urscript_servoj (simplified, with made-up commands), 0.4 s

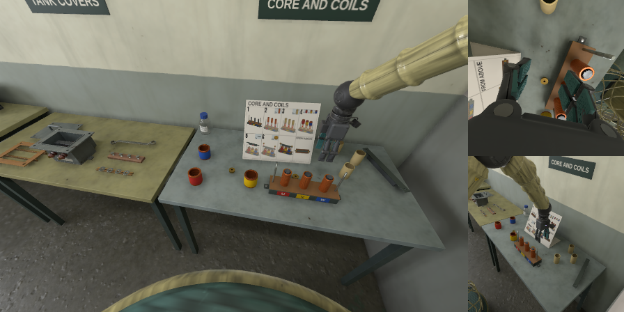R joints 143 19 15 106 -35 -46 -63, 727 -239 157, -1 0 -100, -100 0 1, 64. Torso joints 475. Base. Camera 132 14 640, 72 13 -68, 18 -98 0
servoj([2.4896, 0.3397, 0.2589, 1.8479, -0.6050, -0.7973, -1.1026])
rq_move(109)
set_torso([0.475])
set_base([0.000, 0.000, 0.0000])

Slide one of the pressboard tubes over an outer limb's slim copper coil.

servoj([2.4130, 0.4302, 0.2351, 1.6856, -0.6419, -0.8708, -1.2226])
set_base([0.000, 0.000, -0.0003])
